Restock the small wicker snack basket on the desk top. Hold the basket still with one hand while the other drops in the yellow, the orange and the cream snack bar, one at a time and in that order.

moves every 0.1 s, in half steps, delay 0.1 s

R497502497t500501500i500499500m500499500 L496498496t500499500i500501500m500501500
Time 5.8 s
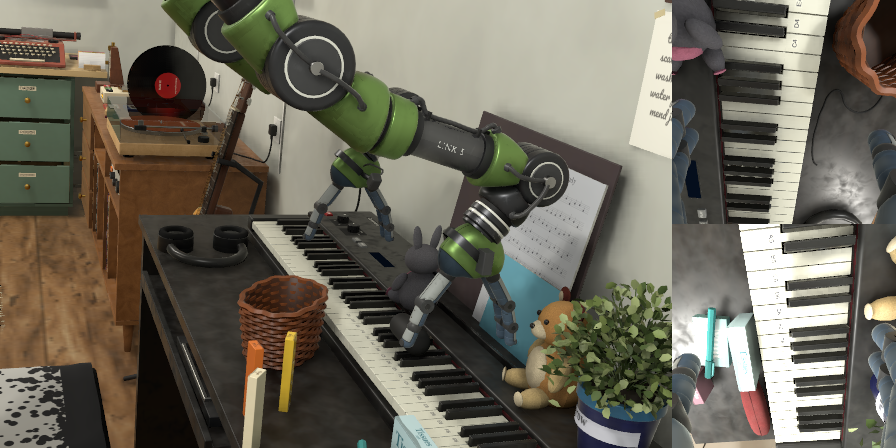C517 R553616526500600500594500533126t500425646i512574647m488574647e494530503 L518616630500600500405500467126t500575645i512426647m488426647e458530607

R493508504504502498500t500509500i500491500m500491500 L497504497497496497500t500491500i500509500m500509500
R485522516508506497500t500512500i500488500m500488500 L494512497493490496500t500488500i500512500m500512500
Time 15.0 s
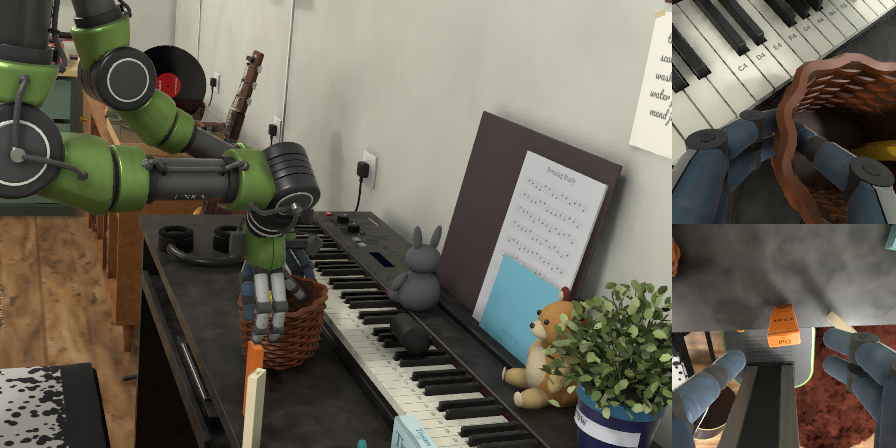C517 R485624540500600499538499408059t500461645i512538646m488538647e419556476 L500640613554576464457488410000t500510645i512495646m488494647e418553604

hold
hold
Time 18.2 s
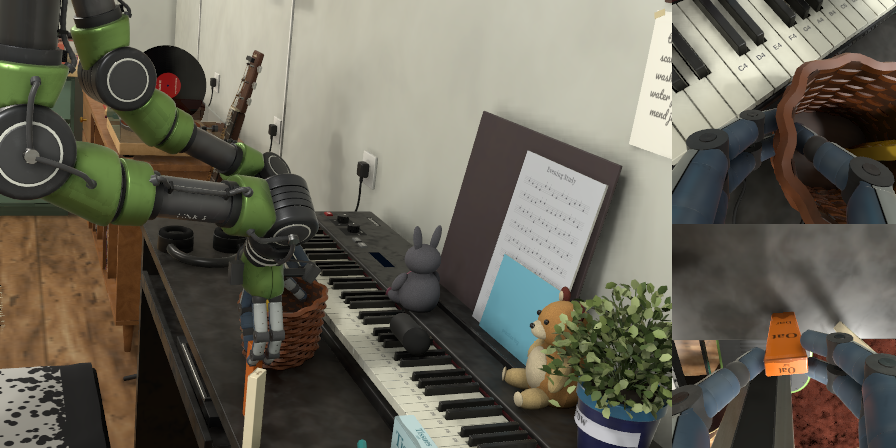C517 R485635540501600498542498409024t500479645i512521647m488521646e422556478 L500640613554576464457488410000t500510645i512495647m488494647e418553603

Ri500493498
hold
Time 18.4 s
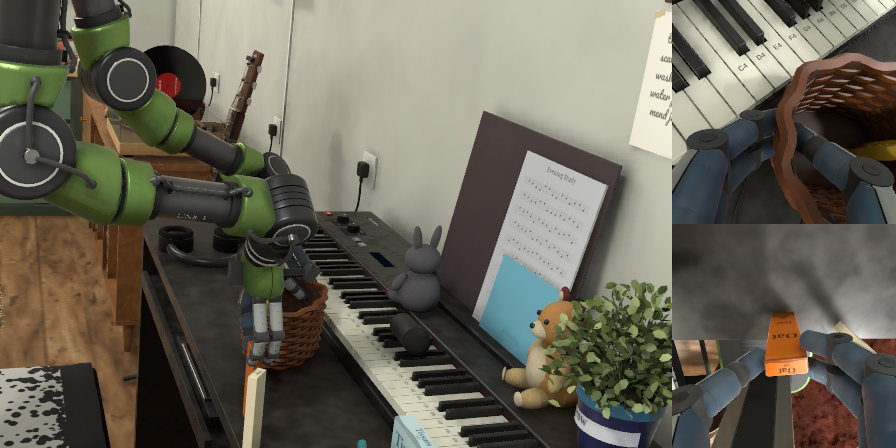C517 R485635540501600498542498409024t500480645i512520646m488520646e422556478 L500640613554576464457488410000t500510645i512495647m488494647e418553604

hold
R502470504500496500500
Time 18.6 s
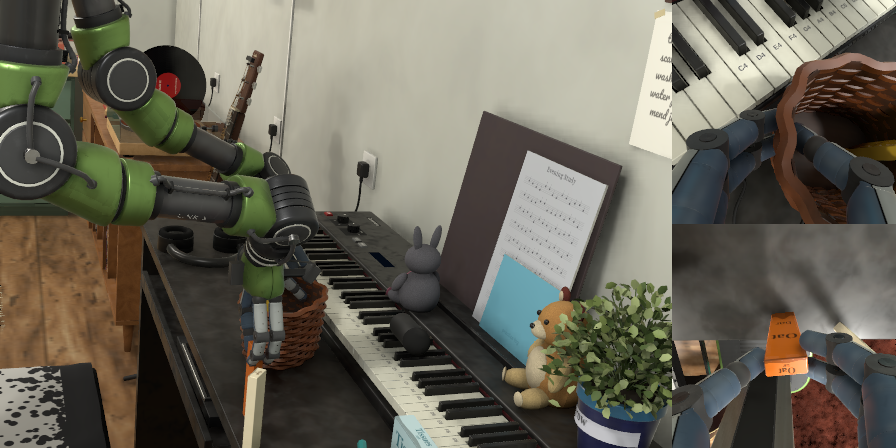C517 R485635540501600498542498409023t500480645i512520646m488520646e422556478 L500640613554576464457488410000t500510645i512495647m488494647e418553604

R503434517500494500500
R507398542500488500500
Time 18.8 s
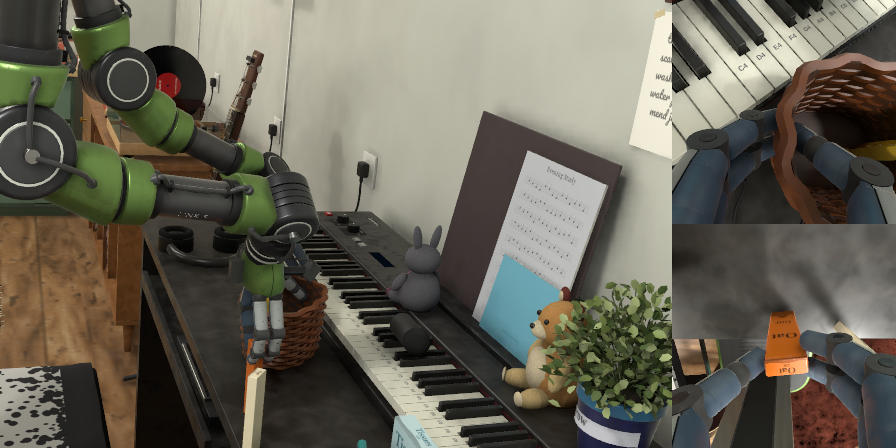C517 R485633541501600498542498409024t500480645i512520646m488520647e422556478 L500640613554576464457488410000t500510645i512495647m488494647e418553604

R509382563500482500500
R512376583501476501500
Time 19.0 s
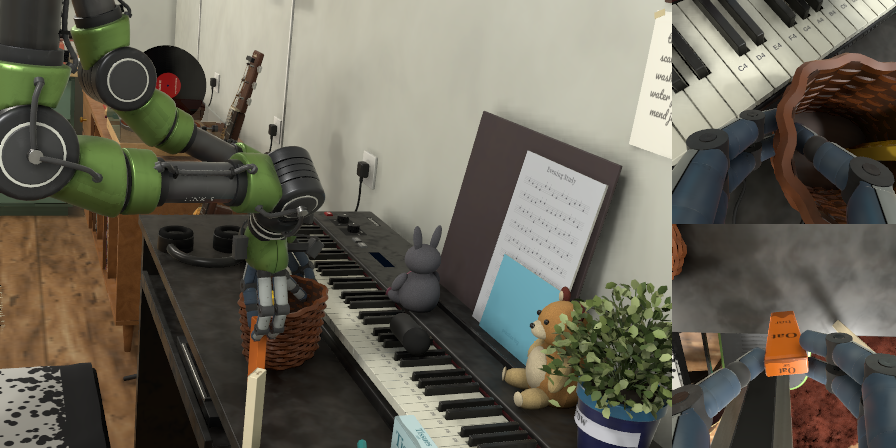C517 R485624544501600498545498411024t500480645i512520646m488520647e423556478 L500640613554576464457488410000t500510645i512495647m488494647e418553604

R511376593501472501500
R513380600501468501500
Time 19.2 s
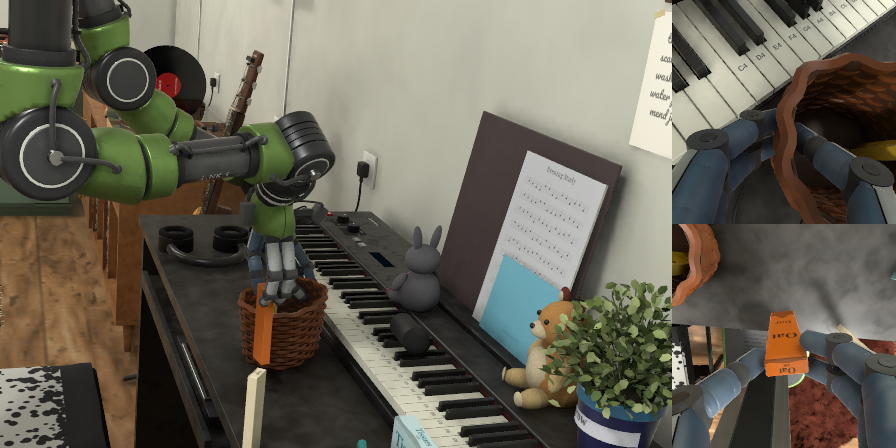C517 R487613552501600498552498414024t500480645i512520646m488520647e426557480 L500640613554576464457488410000t500510645i512495647m488494647e418553604

R513384603500466500500
R515392610500466500500
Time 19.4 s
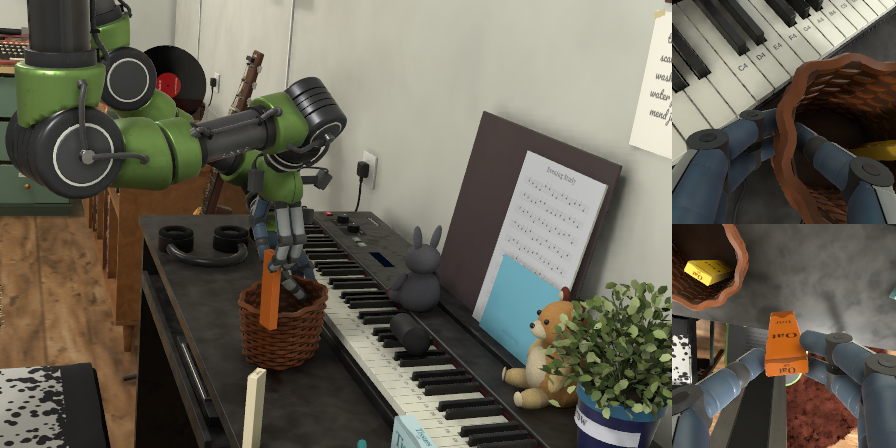C517 R488603560501600499559498419024t500480645i512520646m488520647e432557484 L500640613554576464457488410000t500510645i512495647m488494647e418553604

R513406617500466500500
R514448626501466501500
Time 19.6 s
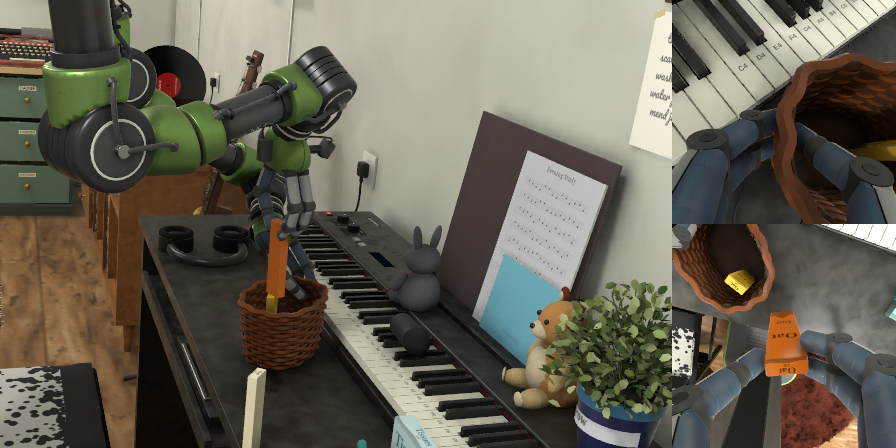C517 R489594570502600499567498426024t500480645i512520646m488520647e439556491 L500640613554576464457488410000t500510645i512495647m488494647e418553603

R515500624501466501500
R511564599501466501500
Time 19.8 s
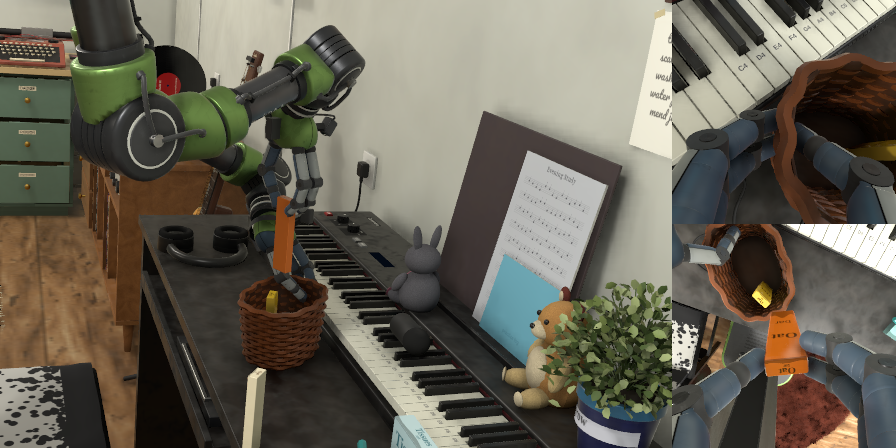C517 R490590580502600499574498433024t500480645i512520646m488520647e446554499 L500640613554576464457488410000t500510645i512495647m488494647e418553603

R507612562501470501500
R502644527503472500500
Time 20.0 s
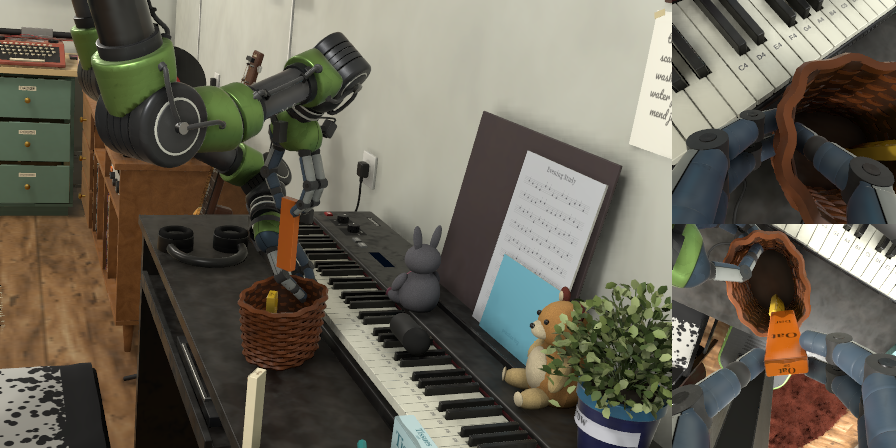C517 R491595589501600499580498440024t500480645i512520646m488520647e451552507 L500640613554576464457488410000t500510645i512495647m488494647e418553603

R500654506501478499500
R500648497501484499500
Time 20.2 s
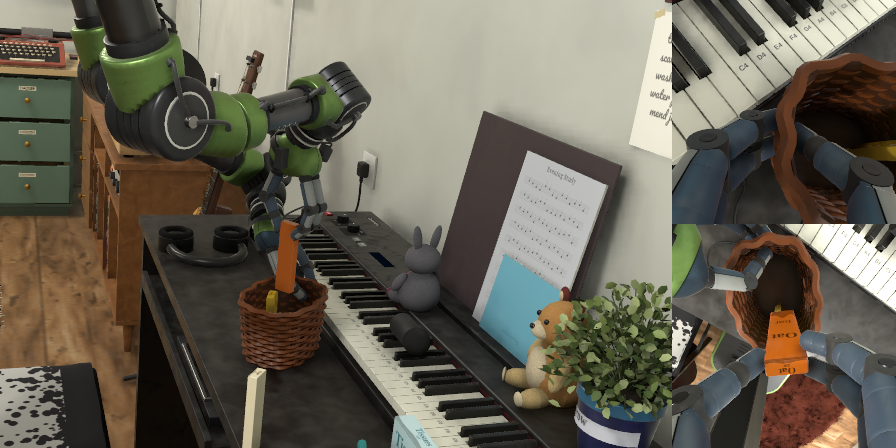C517 R492607592501600499584499446024t500480645i512520646m488520647e453550510 L500640613554576464457488410000t500510645i512495647m488494647e418553603

R500636494
R500612494
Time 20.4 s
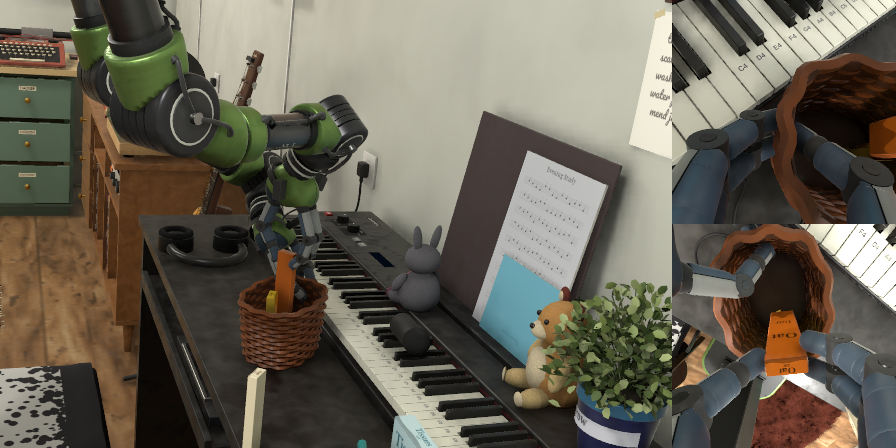C517 R492619592501600499587498450024t500480645i512520646m488520647e454549512 L500640613554576464457488410000t500510645i512495647m488494647e418553603

R498588493
R497552494
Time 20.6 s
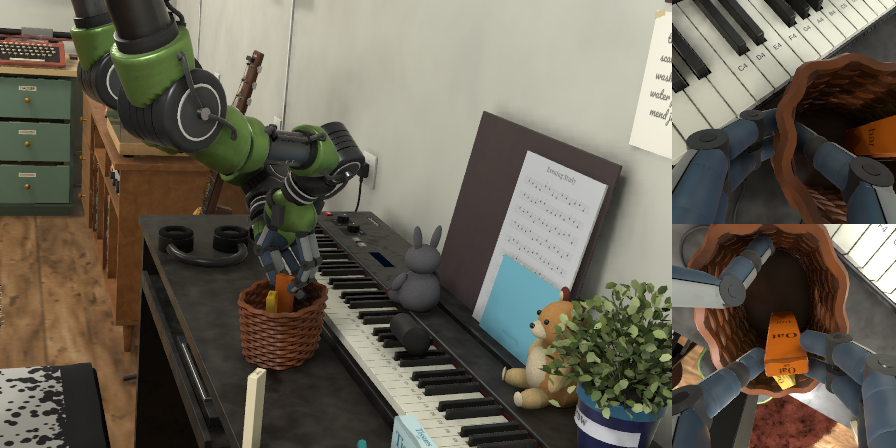C517 R492629592501600499587498451024t500480645i512520646m488520647e456548514 L500640613554576464457488410000t500510645i512495647m488494647e418553603

R497526494
hold
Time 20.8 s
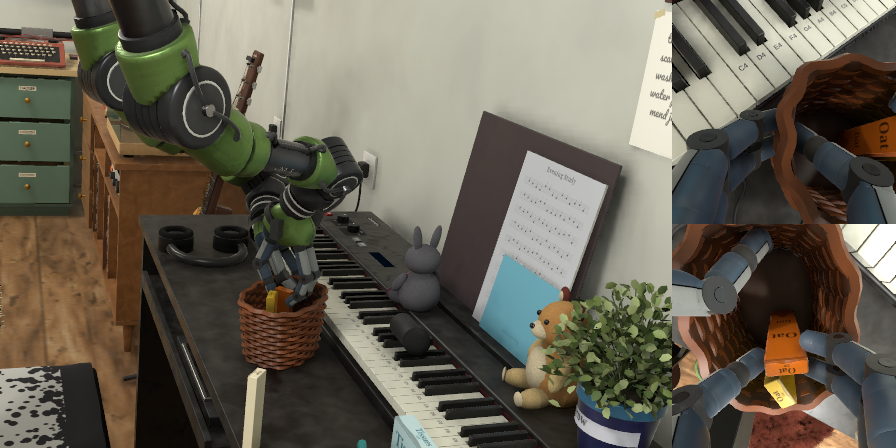C517 R492633592501600499587498451024t500480645i512520646m488520647e457547516 L500640613554576464457488410000t500510645i512495647m488494647e418553603

hold
hold
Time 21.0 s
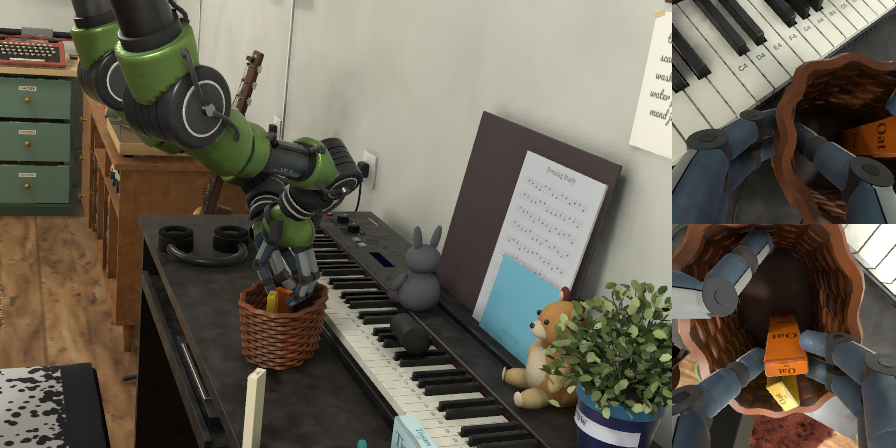C517 R492633592502600499587498451023t500480645i512520646m488520647e457547516 L500640613554576464457488410000t500509645i512495647m488494647e418553603

R500502494t500506498i500495498m500494498
R500498494t500502499i500498499m500498499
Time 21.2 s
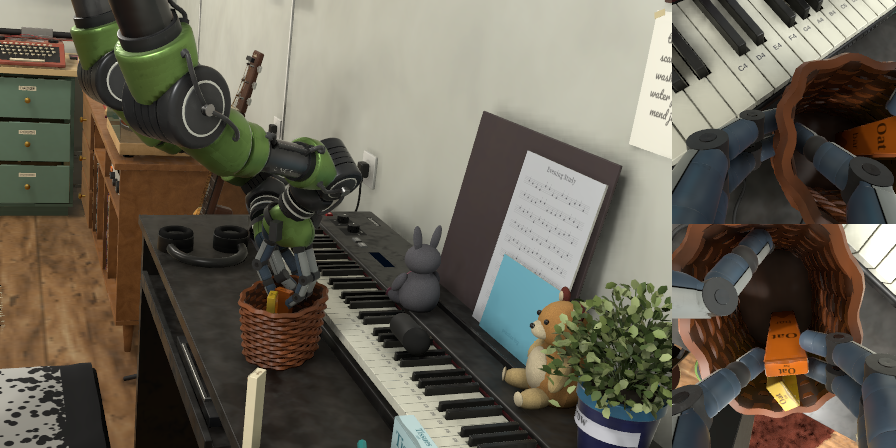C517 R492633592502600499587498451023t500480645i512520646m488520647e457547516 L500640613554576464457488410000t500509645i512495647m488494647e418553603

R500494494t500499500i500501500m500501500
R498482496t500498500i500502500m500502500
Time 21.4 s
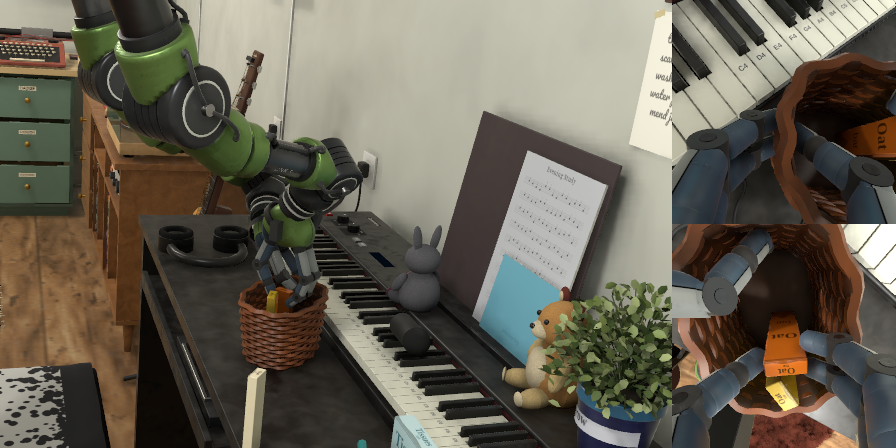C517 R492633592502600499587498451025t500479645i512520646m488521646e457547516 L500640613554576464457488410000t500509645i512495647m488494647e418553603

R498452496t500497500i500504500m500503500
R500420492t500496500i500504500m500504500
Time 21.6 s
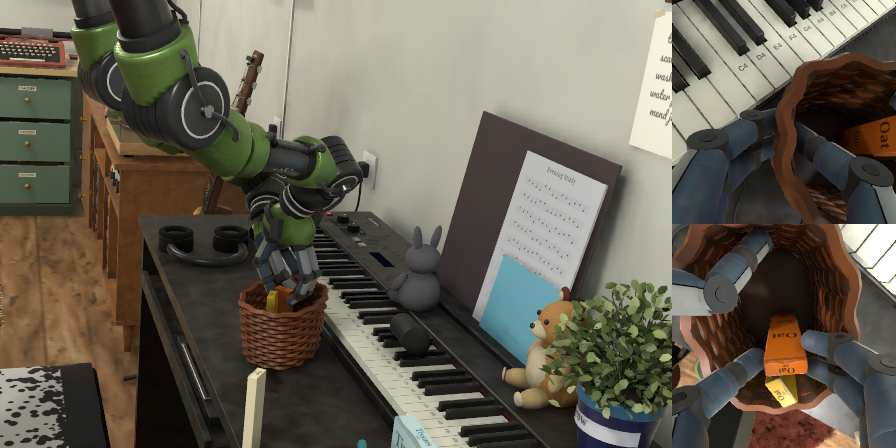C517 R492632592501600499587498451027t500478645i512521646m488522647e457547515 L500640613554576464457488410000t500509645i512495647m488494647e418553603

R496402463504498498500t500493500i500507500m500507500
R495400429508496494500t500494500
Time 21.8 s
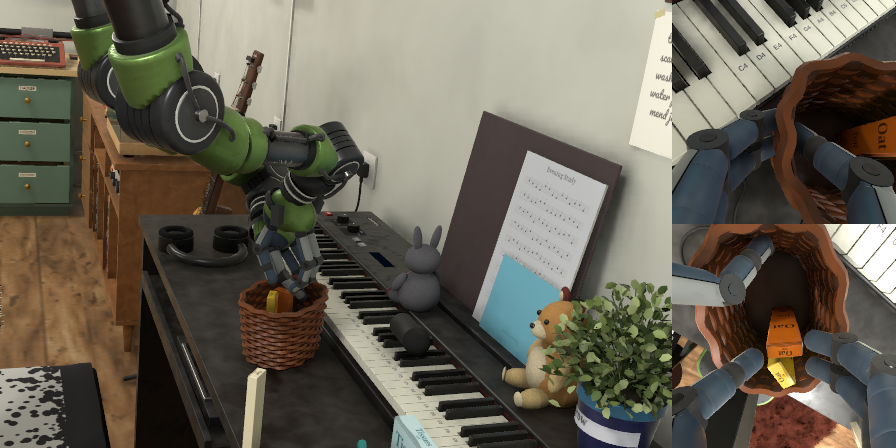C517 R492625592502600500587498451033t500475645i512524646m488525647e455548514 L500640613554576464457488410000t500509645i512495647m488494647e418553603

R492426386514494491500
R491452355517494488500t500498500
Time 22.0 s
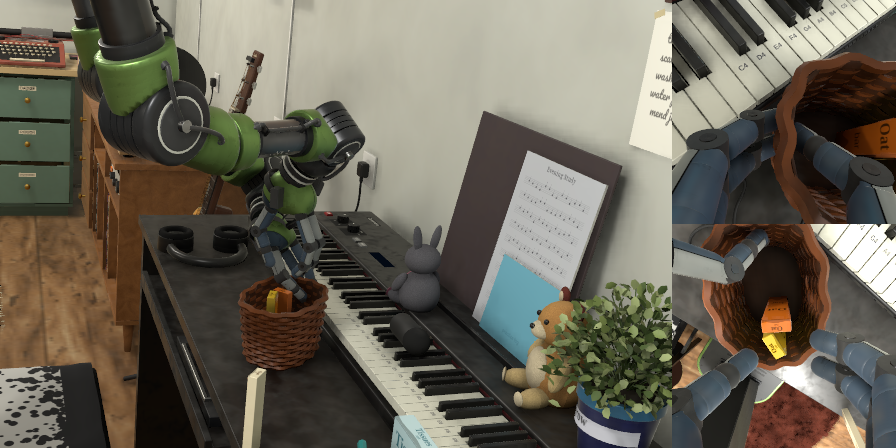C517 R491616586504600502588498452041t500471645i512528646m488529647e452551508 L500640613554576464457488410000t500509645i512495647m488494647e418553603

R489478336519492488500
R488492329521490487500
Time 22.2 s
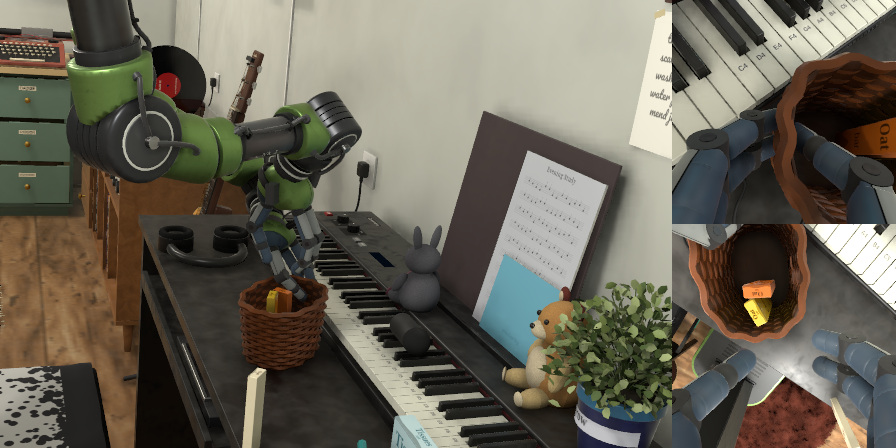C517 R491612574507599508589498454043t500470645i512529646m488529647e445555498 L500640613554576464457488410000t500509645i512495647m488494647e418553603

R489502328522488485500
R489510328522488485500
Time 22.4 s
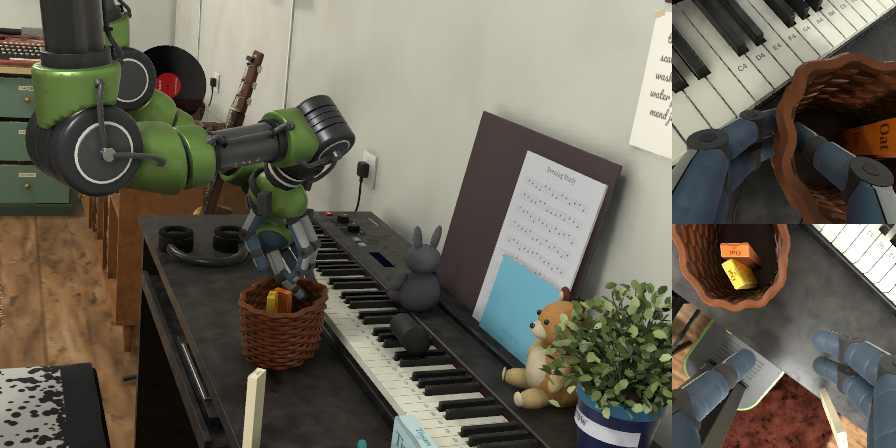C517 R490611561510598515590497456043t500470645i512529646m488529647e437557488 L500640613554576464457488410000t500509645i512495647m488494647e418553603

R491520329524488487500 Li500505498
R491530332524490487500
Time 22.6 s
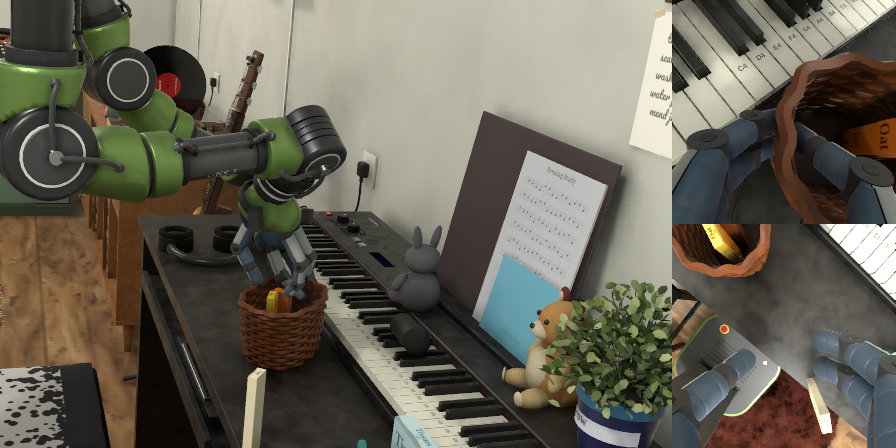C517 R489612547514597522591496459043t500469645i512529646m488530647e427557480 L500640613554576464457488410000t500509645i512495647m488494647e418553603

R490544347519490488500
R490554367515492490500
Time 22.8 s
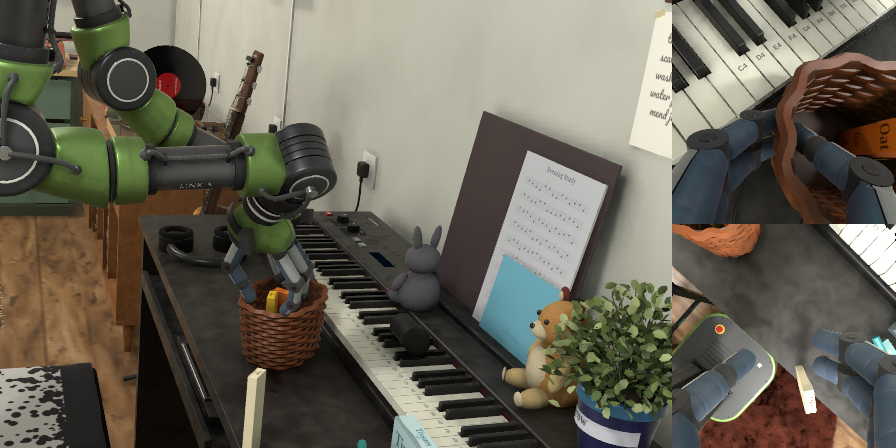C517 R488614534516594530592496461043t500469645i512529646m488530647e418556478 L500640613554576464457488410000t500509645i512495647m488494647e418553604

R494560398510494493500
R496558425505496494500
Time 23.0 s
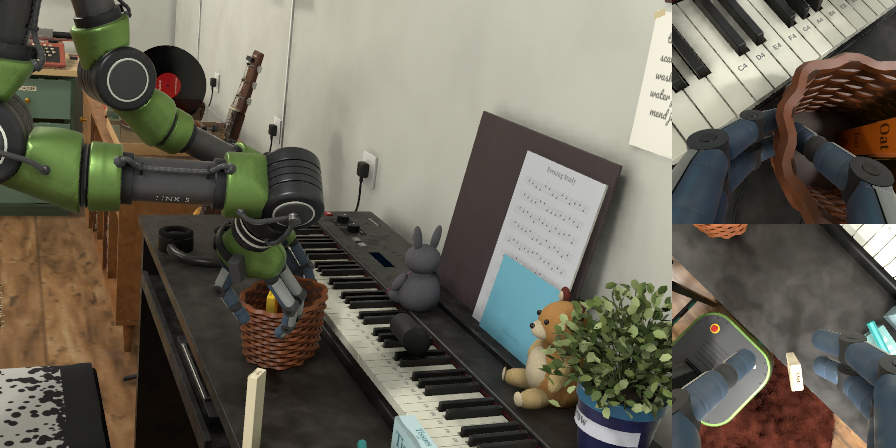C517 R487618524518592535593495464043t500469645i512529646m488530647e411555479 L500640613554576464457488410000t500509645i512495647m488494647e418552604

R499544455 L500500497
hold
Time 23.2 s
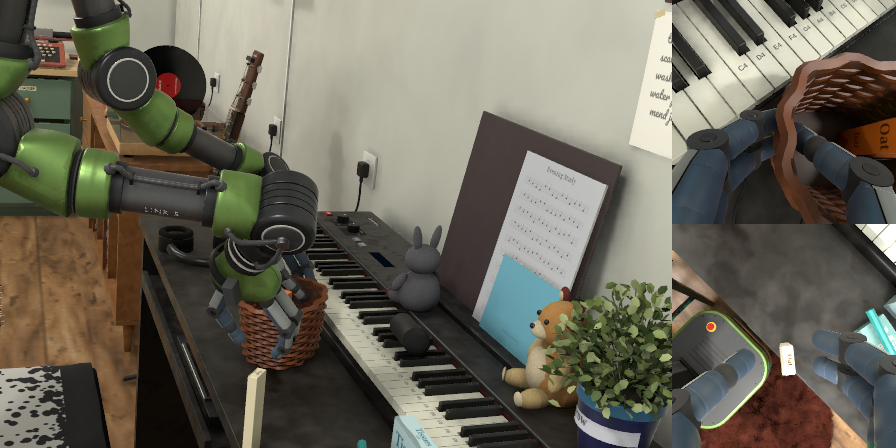C517 R487622519519591537593495464043t500469645i512529646m488530647e410555481 L500640613554576464457488410000t500509645i512495647m488494647e418552604

hold
hold
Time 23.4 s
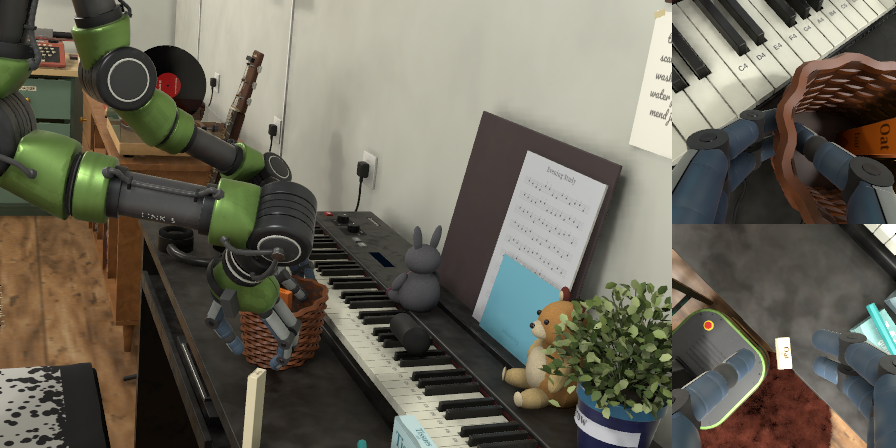C517 R487624517520591537593494465043t500469645i512529646m488530647e410555482 L500640613554576464457488410000t500509645i512495647m488494647e418552604

hold
hold
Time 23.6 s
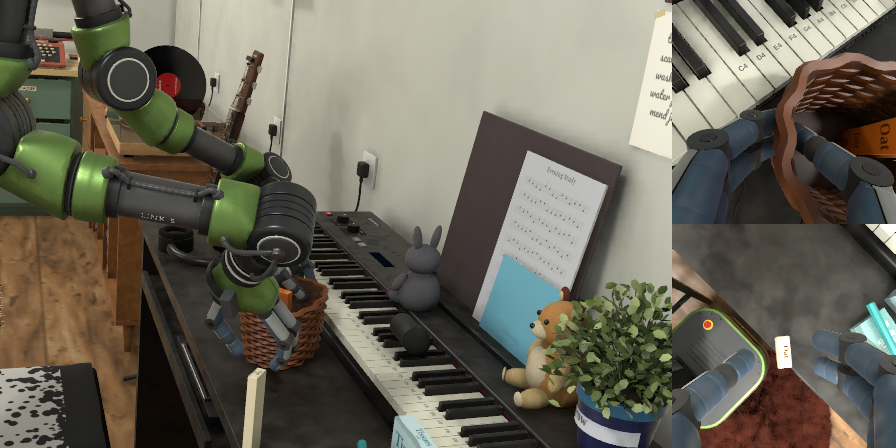C517 R487624517520591536593494465043t500469645i512529646m488530647e410555482 L500640613554576464457488410000t500509645i512495647m488494647e418552604

hold
hold
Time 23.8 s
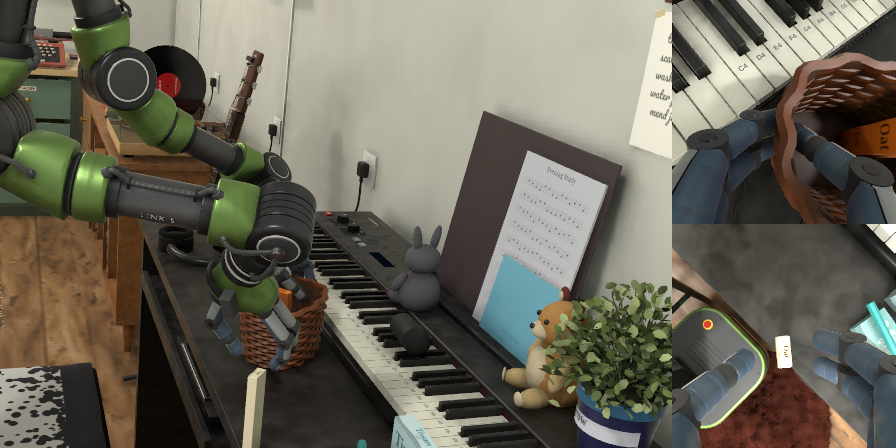C517 R487624517520591536593494465043t500469645i512529646m488530647e410555482 L500640613554576464457488410000t500509645i512495647m488494647e418552604

R501504496
hold
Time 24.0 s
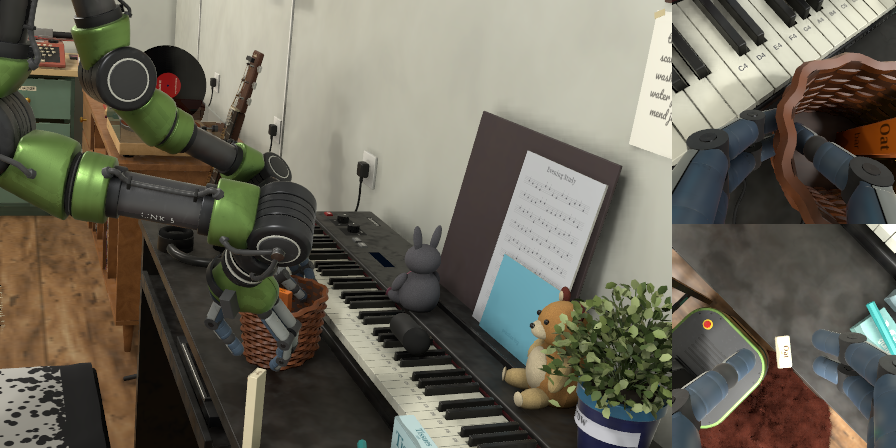C517 R487624517520591536593494465043t500469645i512529646m488530647e410555482 L500640613554576464457488410000t500509645i512495647m488494647e418552604

R503504494
hold
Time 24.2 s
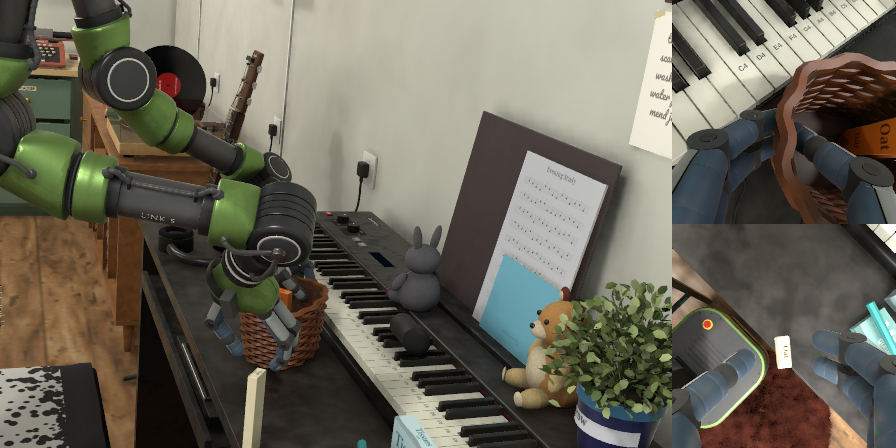C517 R487624517520591536593494465043t500469645i512529646m488530647e410555482 L500640613554576464457488410000t500509645i512495647m488494647e418552604

hold
hold
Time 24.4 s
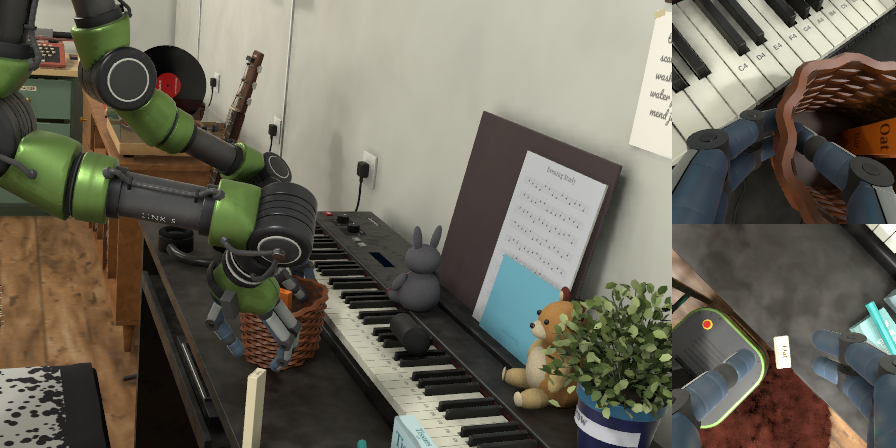C517 R487624517520591536593494465043t500469645i512529646m488530647e410555482 L500640613554576464457488410000t500509645i512495647m488494647e418552604

R500520497t500504500i500497500m500496500
R499536499500498500500t500511500i500489500m500488500
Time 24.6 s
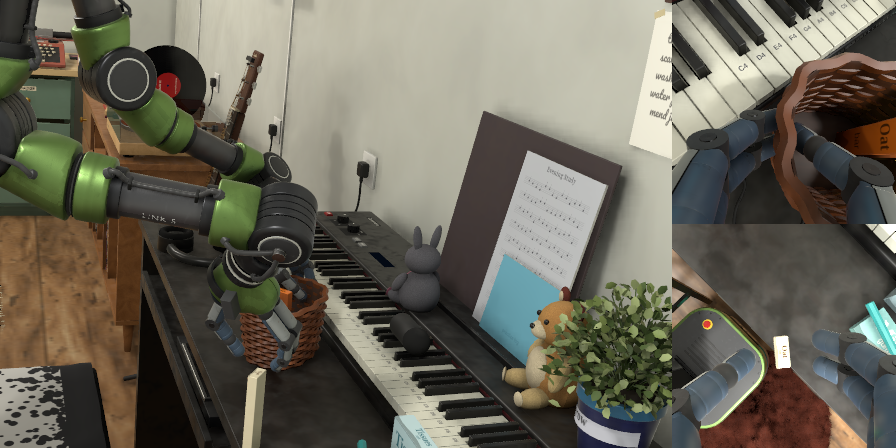C517 R487625517520591536593494465043t500470645i512529646m488529647e410555482 L500640613554576464457488410000t500509645i512495647m488494647e418552604

R499550499t500511500i500489500m500488500
R499552499t500511500i500489500m500488500
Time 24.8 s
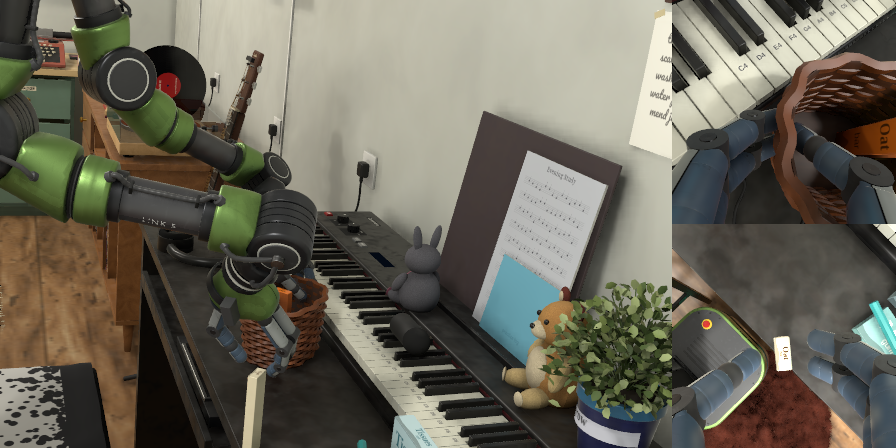C517 R487628517519591536593494465030t500476645i512523646m488523647e411555482 L500640613554576464457488410000t500509645i512495647m488494647e418552604

R500544497t500505500i500496500m500499499
R501532496t500503499i500497499m500497499
